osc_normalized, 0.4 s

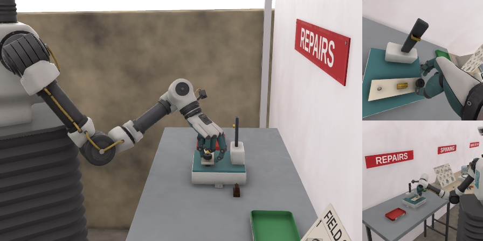R 500 -368 89, 0 0 -100, 42 -91 0, 39, tips 14 18 125, 24 72 126, 7 72 125, -10 41 63, -21 39 58. Base. Camera -153 -1356 591, 46 83 -31, 87 -49 -2

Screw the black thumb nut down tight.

[0.084, -0.150, -0.003, 0.000, 0.000, 0.000, 0.32, 0.008, 0.020, -0.002, 0.000, 0.000, 0.000, 0.000, 0.000, 0.000, 0.000, 0.000, 0.016, 0.000, 0.000, 0.000, 0.000, 0.000, 0.000]
